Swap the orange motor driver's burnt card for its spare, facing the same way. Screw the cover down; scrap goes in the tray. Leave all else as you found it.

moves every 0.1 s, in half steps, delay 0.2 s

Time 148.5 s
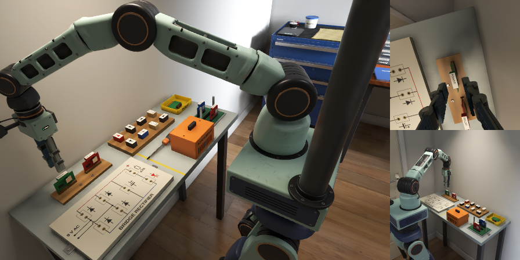C536 R382631395500600500414500552030e464531391

hold
hold
R499514502
R499528502
R498540504500502500500
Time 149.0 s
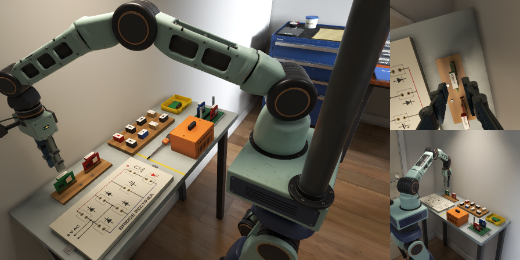C536 R382631395500600500414500552030e464531391

R499542502
R499536502
R500528500
R500514500
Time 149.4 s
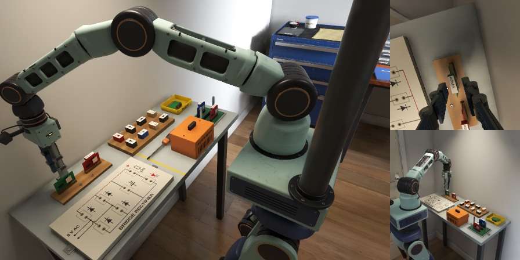C536 R382640395500600500415500552030e462535391

hold
hold
R500500500500500500470
hold
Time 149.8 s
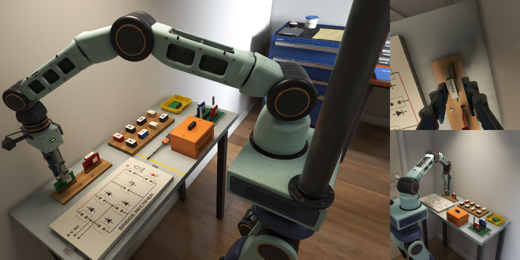C536 R382642395500600500415500552030e462536391

hold
hold
hold
hold
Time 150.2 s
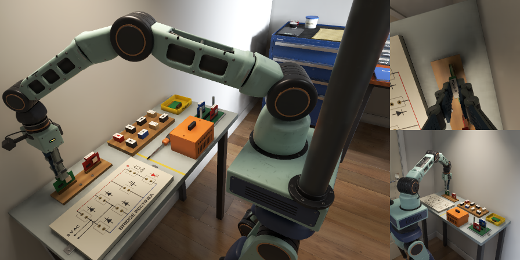C536 R382642395500600500415500552012e462536391

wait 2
R500484500
R500466500
R500442500
R502424501
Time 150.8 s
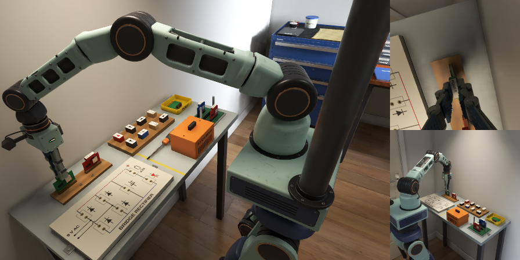C536 R382641395500600500415500552012e462536391

R513414510e523452497
R529418524e531440503
R551448543
R570476560
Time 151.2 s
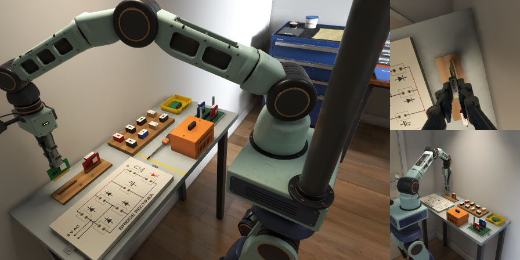C536 R383626396499600500415499553012e466527391

R581496569
R583498570
R582500567
R582500567
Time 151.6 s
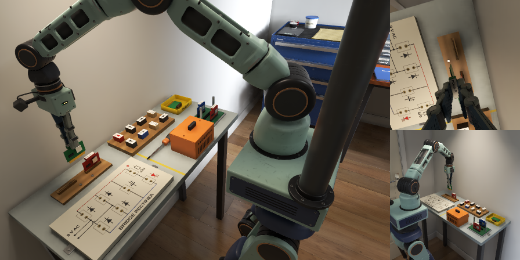C536 R399619410499600500415499553012e479510398

R581500569
R581500569
R581500569
R581500569
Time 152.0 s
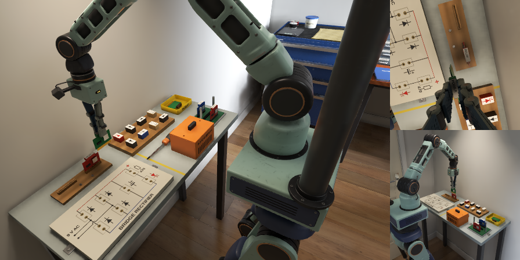C536 R417619424499600500415499552012e490501404

R581500569
R579500568
R581500569501500498500
R581498569
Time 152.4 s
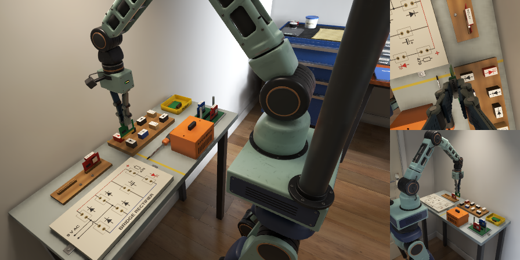C536 R432619437499600500415499552012e497497409

R582500567
R581500569e532490517
R581500569501500498500
R581498569
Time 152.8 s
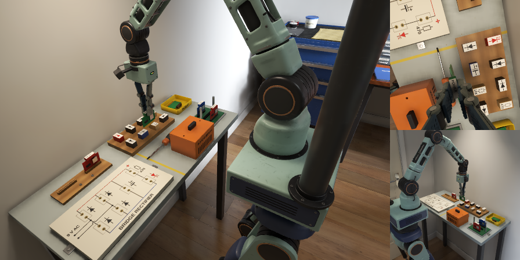C536 R452619454499600500415500552012e508493415

R583500568
R583500568
R581500569
R581500569
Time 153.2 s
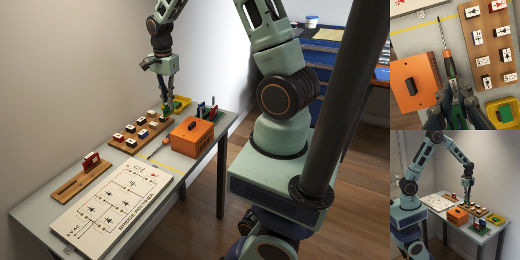C536 R469619469500600499415500552012e516492420

R582500567501500498500
R583500568
R583502568
R578506566
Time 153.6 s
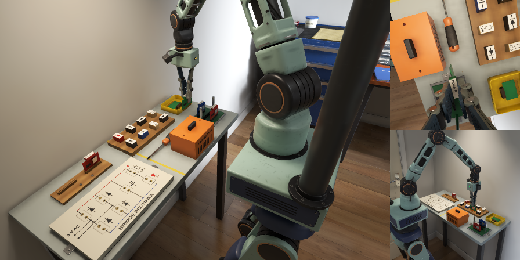C536 R487619484500600500415500552012e522493426

R563524555
R546544540
R523562521
R508566506
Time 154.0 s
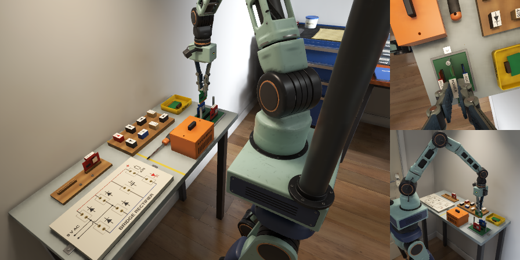C536 R502623496500600499415500552012e527498435

R498556499
R498538499
R498520499
hold
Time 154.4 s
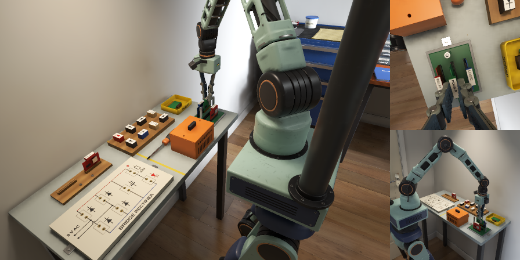C536 R504635498500600499415500552012e525503441

hold
hold
R501508498
R501516498
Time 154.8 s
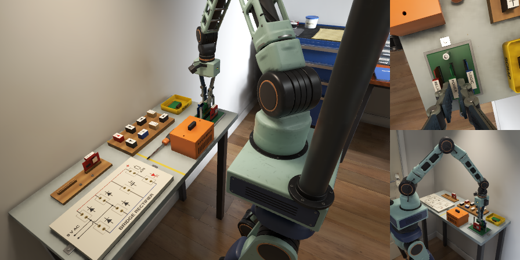C536 R504637498500600500415500552012e525503441

R500520500
R500516500
R500516500e489508504
R500520500e489510506
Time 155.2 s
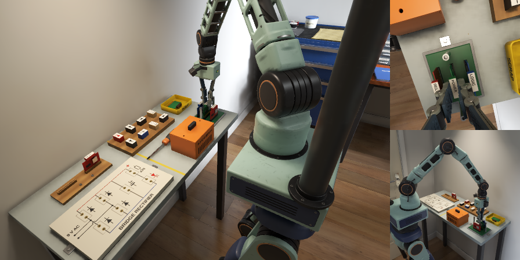C536 R504640498500600500415500552012e525505442

R500524500e493512510
R500528500
R500524500
hold
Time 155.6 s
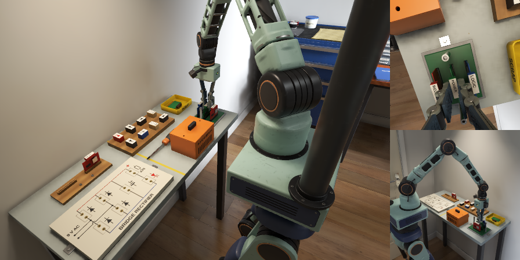C536 R504642498500600500415500552012e523506444

hold
R499516497
R499510497
R499502497
R499496497
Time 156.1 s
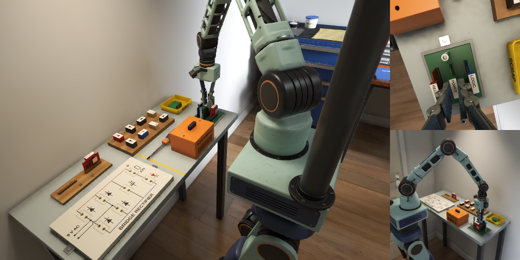C536 R504642498500600500415500552012e523506443

hold
hold
R499496497500500500511
hold
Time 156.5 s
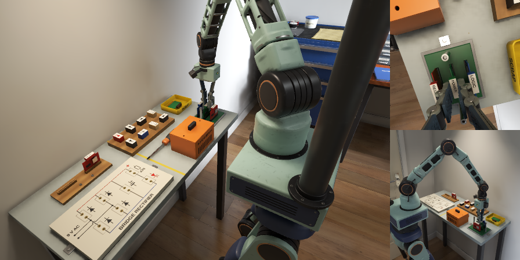C536 R504642498500600500415500552012e523506443

hold
R502500501
R502492501
R500478500
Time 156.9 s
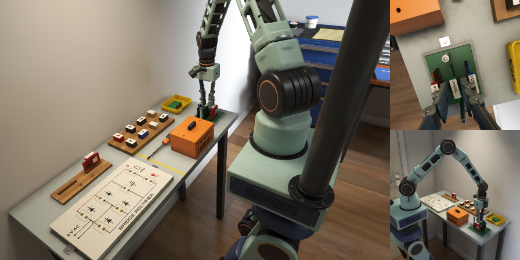C536 R504641498500600500415500552023e523505443

R499458497503500497500
R496438494510500493500
R490434478518500488500
R483448455524500485500
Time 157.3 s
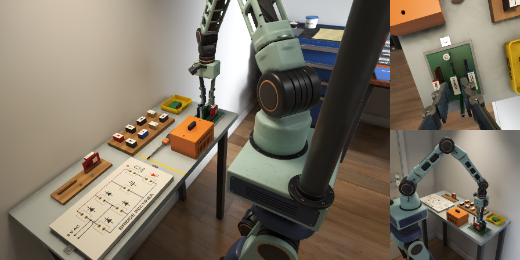C536 R504635498501600502415500552023e523500437

R476466437528500482521
R472482426529500480500
R469492423528500482500e444484409
R469498423528502482500e449492418
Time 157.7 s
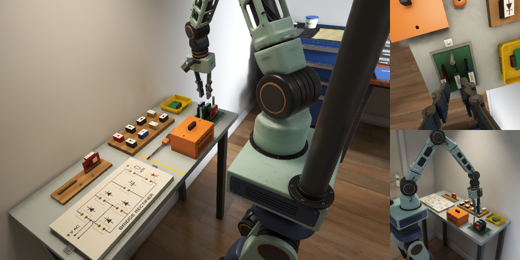C536 R500625487513597521415500552026e514491416

R471500423528502482500e446502421
R469502423528502482500e439510416
R467502422528502482500e438520413
R470500421529502480500
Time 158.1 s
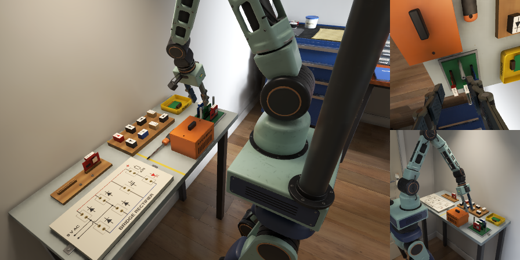C536 R495624471525588541415500553044e502491398

R473500424528500482500
R475500429526500485500
R480500443521500487500
R485502460515500491500
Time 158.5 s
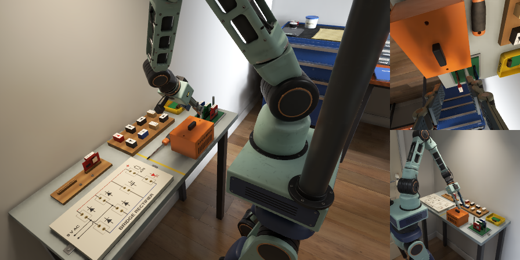C536 R489624454536573558415500553044e491497380

R492502479507502494500
R497500492
R498500499500500500500
hold
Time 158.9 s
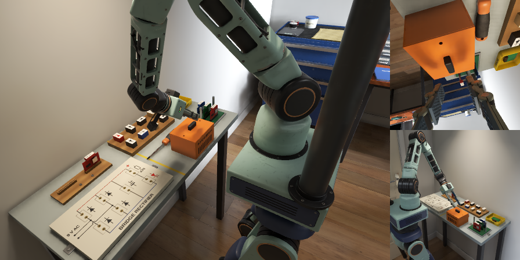C536 R486623447541564565415500553044e487500374

hold
R504514502
R505528502
R506540505
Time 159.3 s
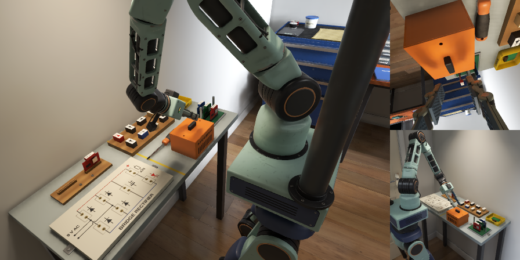C536 R486623447541564565415500553044e487500374

R506546505
R505540504
R503528503
R501514503
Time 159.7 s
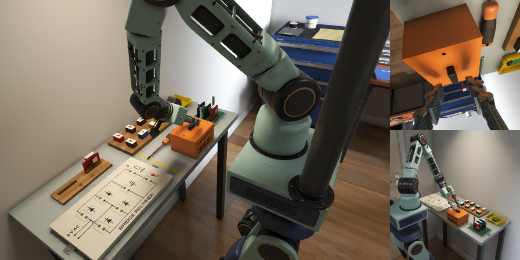C536 R487631448541564565415500553044e481506373

R502506501
hold
R500500500498500499460
R500500500498500499460
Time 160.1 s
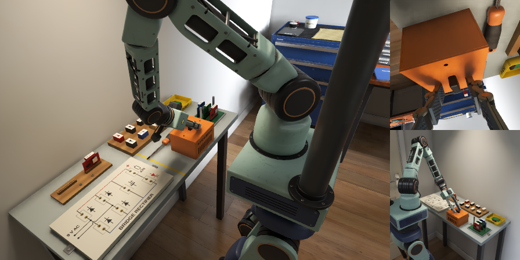C536 R488635449541564565415500553044e478510373

R500500500500500500460
R500500500500500500463
hold
hold
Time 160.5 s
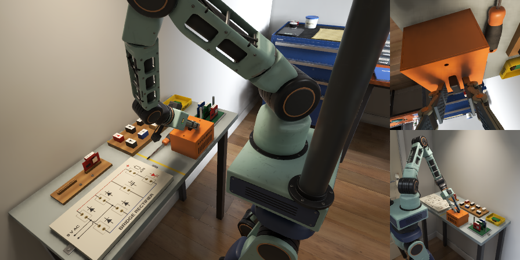C536 R488635449541564565415500553019e478510374

hold
hold
R500482500
R500462500
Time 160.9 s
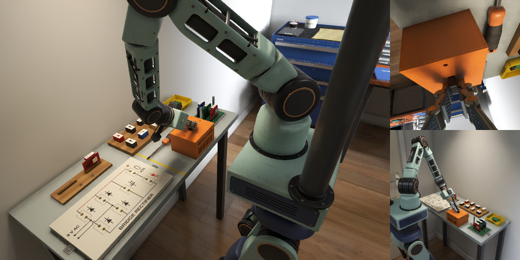C536 R488635449541564565415500553014e478510374

R502438501
R504420506502500501500
R508414526
R518420548
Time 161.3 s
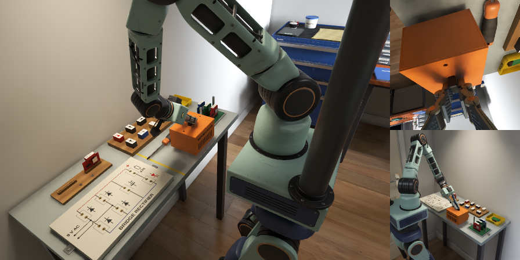C536 R487625449540565565415500553014e488499375

R524448572
R528476589
R531492597
R533498598e481514533
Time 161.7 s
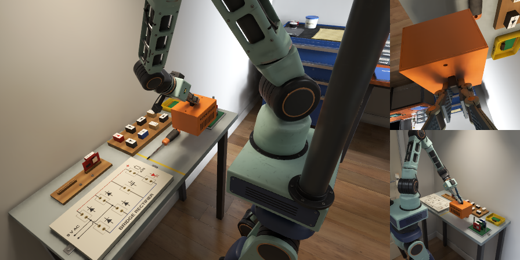C536 R492612461540565564415500553014e497493383

R533498598503498499500e477516536
R531498597e479518541
R530502595
R528510585
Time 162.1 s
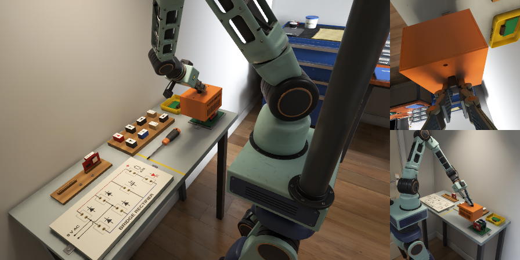C536 R499611482541564565415500553014e493496391

R516534551
R504560520
R496572500
R497570497
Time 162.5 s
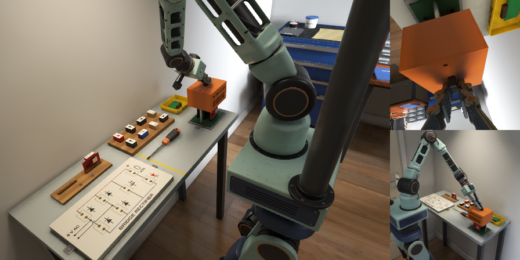C536 R504616497540564565415500553014e486503399

R499556497
R500538500
R498520499
hold
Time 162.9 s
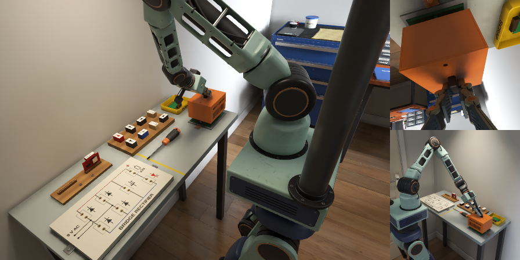C536 R504629497541564566415500552014e477513399

hold
hold
R503506499
R504512500
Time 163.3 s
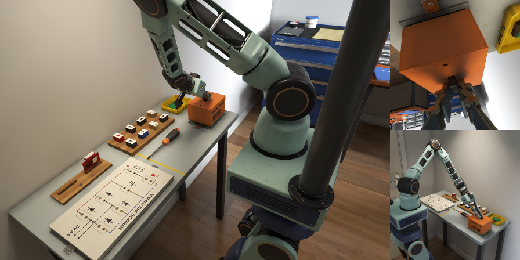C536 R503631497540564565415500552014e476515400

R503516499
R501514498
hold
hold
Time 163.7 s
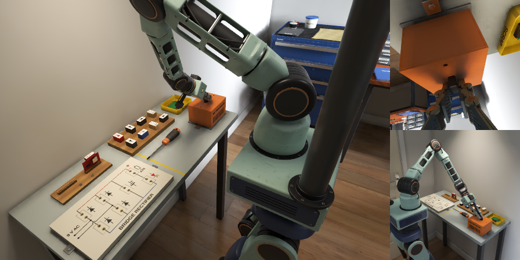C536 R504634497540564565415500553014e474517400

R501506498500500500522
hold
hold
hold
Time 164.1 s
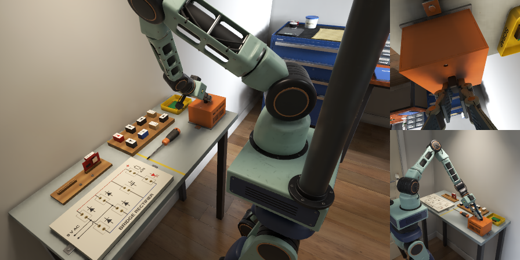C536 R504634496540564566415500552019e473518400

R498502499
R497488497
R493472492499500502500
R476464476499506508500
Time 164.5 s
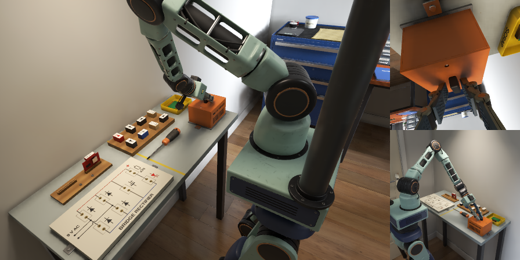C536 R504634496540564566415500552035e474517399

R453468459497512516500
R433480444496518523500
R424494435497522527500
R418502433496524529500
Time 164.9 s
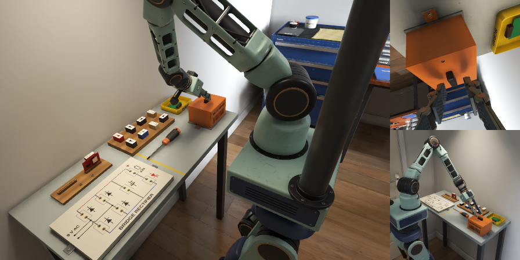C536 R497627490538568562418493557036e483506398

R417502432496524529500
R418502435494526528500
R418502433494526528481
R417502432494526528500
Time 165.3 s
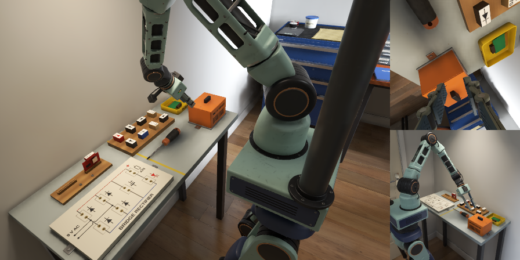C536 R481627477534576555431481569036e486502396

R417500430493526525500
R418500433491528525500
R418502435491528525500
R418502433492528523500
